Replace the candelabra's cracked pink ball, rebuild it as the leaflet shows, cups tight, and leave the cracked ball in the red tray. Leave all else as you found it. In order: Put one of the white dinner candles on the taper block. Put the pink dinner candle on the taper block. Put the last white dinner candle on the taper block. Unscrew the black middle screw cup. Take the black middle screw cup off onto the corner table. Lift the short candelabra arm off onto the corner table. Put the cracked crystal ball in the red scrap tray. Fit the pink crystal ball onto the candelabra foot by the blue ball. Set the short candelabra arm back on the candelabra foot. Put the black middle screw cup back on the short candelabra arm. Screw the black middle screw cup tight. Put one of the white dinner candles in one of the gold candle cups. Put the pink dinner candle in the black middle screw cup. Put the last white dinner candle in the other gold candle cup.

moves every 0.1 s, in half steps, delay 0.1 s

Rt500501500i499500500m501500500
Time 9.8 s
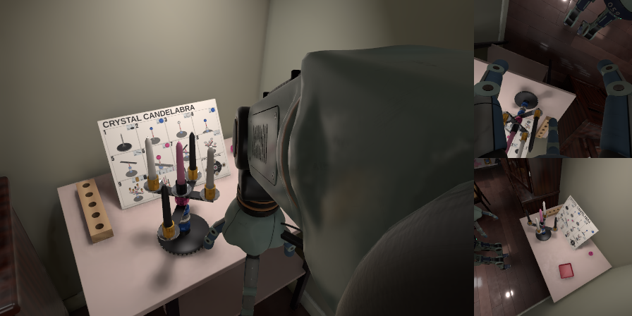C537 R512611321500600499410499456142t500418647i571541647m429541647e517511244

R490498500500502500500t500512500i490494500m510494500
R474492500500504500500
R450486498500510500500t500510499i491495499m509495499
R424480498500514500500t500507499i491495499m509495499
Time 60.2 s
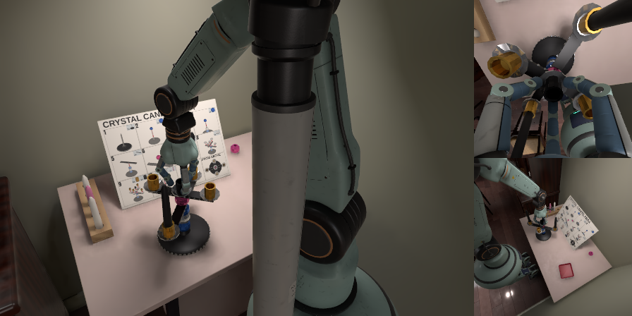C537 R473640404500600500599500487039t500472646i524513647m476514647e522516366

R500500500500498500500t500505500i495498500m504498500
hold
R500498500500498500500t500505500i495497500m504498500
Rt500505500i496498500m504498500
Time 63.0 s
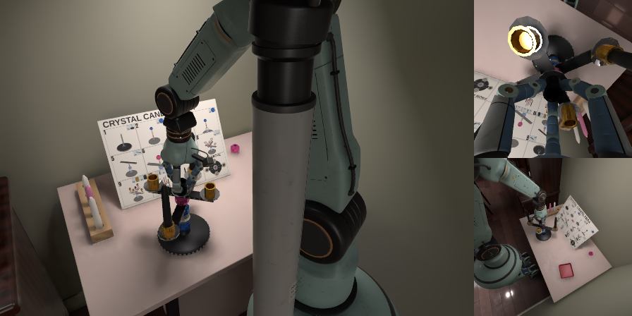C537 R473639403500600500415500447025t500480646i517510646m482510646e522516366

R500498500502392501500
R500498500502392501500
R500498500500390500500
R498498499501390498500t500514493i484487490m519493490
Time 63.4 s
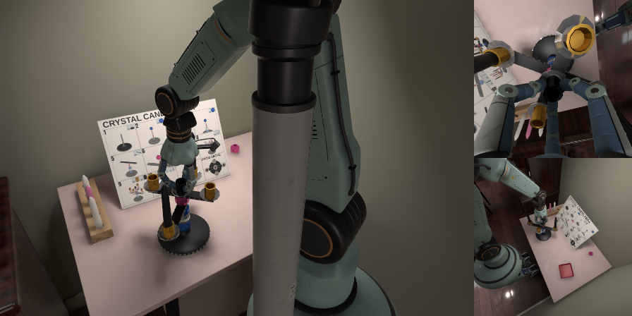C537 R473639404500600500481500402025t500480646i517510646m482510646e522516366

R498498499501392498500
R500498500500400500500
R500498500500436500500
hold
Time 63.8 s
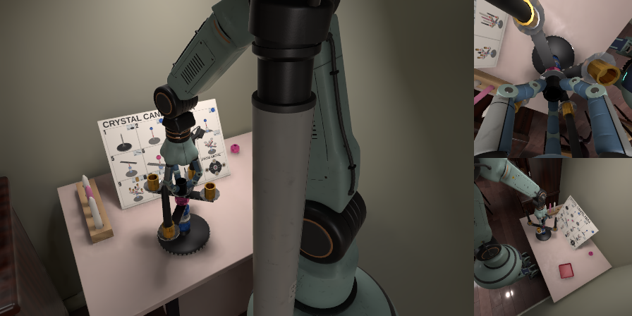C537 R473639404500600500557500418025t500480646i518510646m482511645e522516366

hold
Ri482488490m518491491
hold
hold
R500496500
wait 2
Rt500510495i486491493m513493493
R500496500500502500500t500504499i495497498m505498498
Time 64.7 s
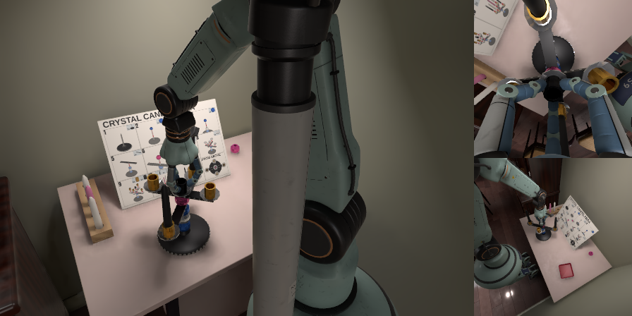C537 R473639404500600500565500424025t500480646i518510646m482511646e522516366

R500496500500516500500t500499500i501500500m499501500
R500498500499534502500t500497500i503501500m497502500
R501498498499566502500t500496500i503502500m496502500
R501498498500594500500
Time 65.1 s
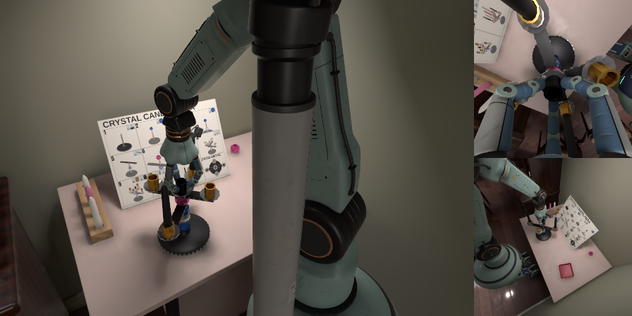C537 R473639404500600500549500413030t500477646i521511647m480513646e522516366

R500500500500606500500t500497500i502502500
R500500500500608500500t500498500i502502500m498500500
R500500500499610502500t500498500m498500500
R500500500499610502500
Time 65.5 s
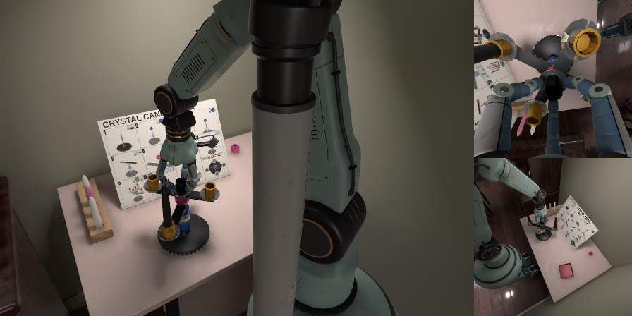C537 R473639403500600500473500404037t500474646i523513647m477513646e523516366

R500500500498612499500
R500500500498610499500
R500500500499608502500
R500500500499608502500
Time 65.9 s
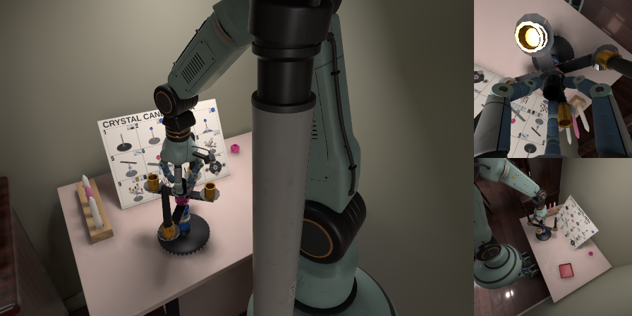C537 R473639403500600500411500455039t500473646i524514647m476514646e522516366

R500500500500608500500
R500500500500608500500
R500500500499610502500
R500500500499610502500
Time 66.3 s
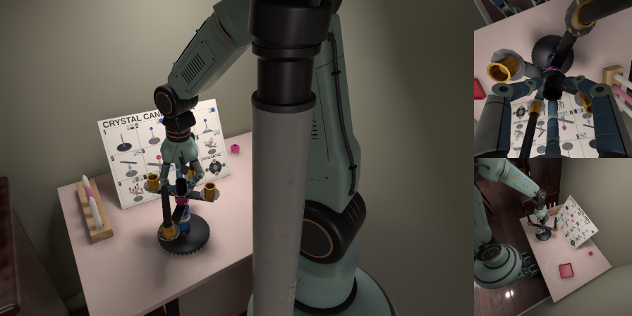C537 R473639403500600500406500534039t500473646i524514647m476514646e523516366

R500500500500610500500
R500500500498610499500
R500500500499608502500
R500500500499608502500
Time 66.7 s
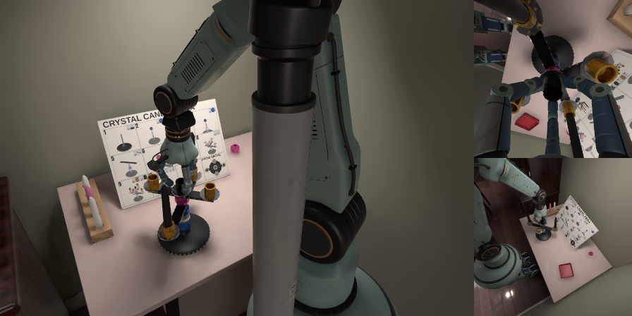C537 R473639403500600500462500592039t500473646i524514647m476514646e522516366

R500500500499608502500
R500500500500608500500
R500500500500610500500
R500500500499608502500
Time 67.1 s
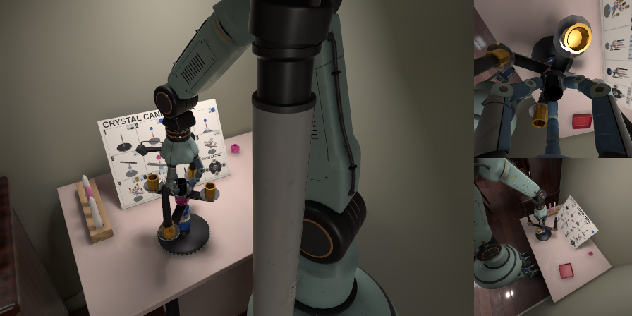C537 R473639403500600500541500591039t500473646i524514647m476514646e522516366

R500500500499610502500
R500500500500610500500
R500500500500608500500
R500500500500602500500
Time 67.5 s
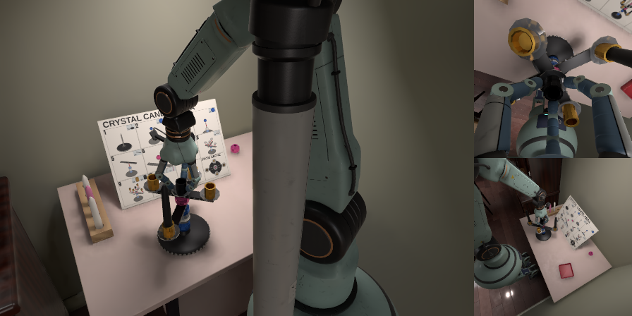C537 R473639403500600500595500532039t500473646i524514647m476514646e522516366

R500500500500564500500
R500500500
hold
hold
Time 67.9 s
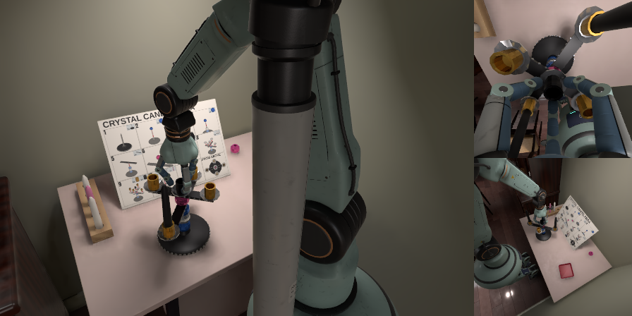C537 R473639403500600500600500494039t500473646i524514647m476514646e522516366

hold
hold
R500502500
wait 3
Rt500504501i495498500m504498501
hold
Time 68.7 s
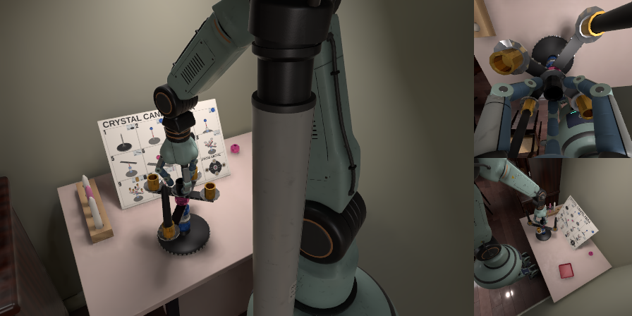C537 R473639403500600500600500494039t500473646i524514647m476514646e522516366

Rt500505500i495497500m504498500
R500500500500498500500i498499500
Rt500506498i494496497m507496497
R500500500500494500500t500510496i488492494m513493494
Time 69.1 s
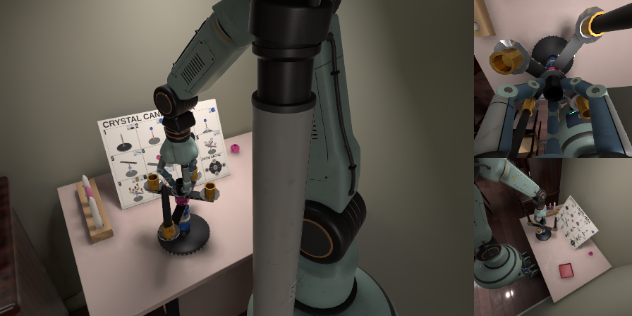C537 R473639403500600500600500495029t500478647i519512647m480511647e522516366

R500500500500476500500t500511495i485491493m514492493
R500500500500452500500i486492493
R500498500500426500500
R500498500500404500500i487491493
